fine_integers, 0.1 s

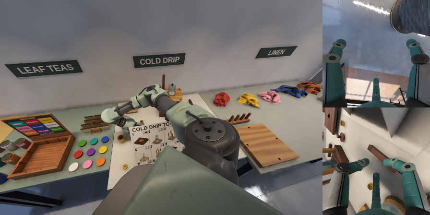R 415 -352 72, -46 -45 -77, 58 50 -64, 39, tips 0 -27 147, 24 14 146, -24 14 146. L 95 540 373, 0 0 -100, 0 -100 0, 142, tips 0 82 147, 71 -41 147, -71 -41 147. Base. Head -57 43. Camera 72 -68 696, 40 -61 -69, -84 -55 0
41510,-35214,7157,-11226,-24994,9297,3878,0,-2724,14690,2376,1395,14617,-2380,1355,14643,9550,53978,37278,-31415,10,55,14210,0,8200,14657,7107,-4107,14653,-7111,-4100,14653,0,0,0,-9905,7546

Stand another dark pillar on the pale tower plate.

41328,-34092,6002,-10591,-24705,9625,3902,0,-2732,14689,2418,1407,14630,-2393,1352,14638,9520,53991,37273,-31406,7,60,14210,0,8202,14656,7109,-4108,14652,-7113,-4101,14652,10,1,2,-9897,7547
